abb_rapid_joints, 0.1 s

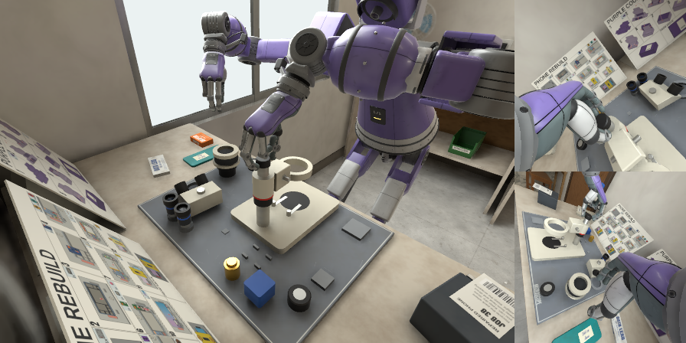R joints 68 81 -13 117 99 -78 -8, 447 -310 218, 0 -1 -100, 76 65 -1, 54, tips 15 13 125, 23 82 125, 6 81 125, -10 40 66. L joints 133 25 -90 100 67 -81 72, 572 0 208, -1 0 -100, -99 10 1, 36, tips 16 -21 125, 24 -72 125, 6 -72 125, -10 -41 65. Torso joints 342. Base. Camera 932 361 514, -58 -60 -55, -72 69 -1
T_ROB_R: MoveAbsJ [68.2,80.6,-13.3,116.7,98.5,-77.6,-8.4], vmax, fine, tool0;
T_ROB_R: g_MoveTo 53.9;
T_ROB_R: Set_thumb [14.9,12.5,124.7];
T_ROB_R: Set_index [23.5,81.6,125.4];
T_ROB_R: Set_middle [5.9,81.3,125.2];
T_ROB_R: Set_ring [-10.0,40.3,65.7];
T_ROB_L: MoveAbsJ [133.5,24.8,-89.6,99.8,66.5,-80.6,71.6], vmax, fine, tool0;
T_ROB_L: g_MoveTo 36.2;
T_ROB_L: Set_thumb [15.6,-20.8,124.6];
T_ROB_L: Set_index [23.6,-71.9,125.0];
T_ROB_L: Set_middle [6.3,-72.1,125.0];
T_ROB_L: Set_ring [-9.8,-40.9,64.9];
Set_torso [341.7];
Set_base [0.0,0.0,0.0];

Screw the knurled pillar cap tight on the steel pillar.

T_ROB_R: MoveAbsJ [67.7,80.7,-13.3,116.8,98.5,-77.2,-8.5], vmax, fine, tool0;
T_ROB_R: g_MoveTo 54.3;
T_ROB_R: Set_thumb [14.9,12.3,124.7];
T_ROB_R: Set_index [23.9,82.3,125.4];
T_ROB_R: Set_middle [5.9,81.5,125.9];
T_ROB_R: Set_ring [-10.0,40.3,65.2];
T_ROB_L: MoveAbsJ [134.9,15.8,-91.9,93.7,65.9,-96.8,97.4], vmax, fine, tool0;
T_ROB_L: g_MoveTo 26.9;
T_ROB_L: Set_thumb [14.6,-26.8,124.6];
T_ROB_L: Set_index [23.6,-67.9,125.0];
T_ROB_L: Set_middle [6.3,-68.1,125.0];
T_ROB_L: Set_ring [-9.9,-40.3,65.8];
Set_torso [343.4];
Set_base [0.0,-0.1,0.0];
